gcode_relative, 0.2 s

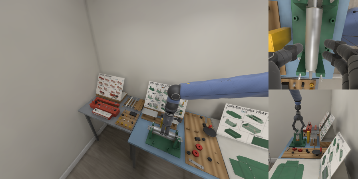R 616 -12 169, 1 -1 -100, -100 -1 -1, 45, tips 0 -35 176, 15 33 178, -15 33 178. Base. Camera 139 33 827, 75 35 -56, 42 -91 0

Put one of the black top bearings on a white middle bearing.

G91 G1 X9.4 Y-20.0 Z21.7 A-0.1 B0.3 C1.0 S45.4
